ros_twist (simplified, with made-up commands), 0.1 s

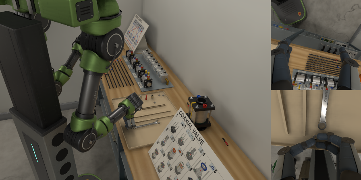R 295 -153 878, 0 1 -100, -41 -91 -1, 1, tips 0 -10 129, 12 11 132, -12 6 129. L 413 320 1041, 0 0 -100, 42 91 0, 126, tips 0 75 145, 12 -74 147, -12 -74 147. Base. Camera -461 -785 1780, 66 51 -55, 61 -79 1

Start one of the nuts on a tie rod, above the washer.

right_twist: {linear: {x: -0.002, y: 0.002, z: 0.040}, angular: {x: 0.00, y: 0.00, z: 0.00}}
right_gripper: {position: 0.000}
right_thumb: {thumb_x: 0.000, thumb_y: 0.000, thumb_z: 0.000}
right_index: {index_x: 0.000, index_y: 0.000, index_z: 0.000}
right_middle: {middle_x: 0.000, middle_y: 0.000, middle_z: 0.000}
left_twist: {linear: {x: 0.000, y: 0.000, z: 0.000}, angular: {x: 0.00, y: 0.00, z: 0.00}}
left_gripper: {position: 0.126}
left_thumb: {thumb_x: 0.000, thumb_y: 0.000, thumb_z: 0.000}
left_index: {index_x: 0.000, index_y: 0.000, index_z: 0.000}
left_middle: {middle_x: 0.000, middle_y: 0.000, middle_z: 0.000}
cmd_vel: {linear: {x: 0.000, y: 0.000}, angular: {z: 0.00}}
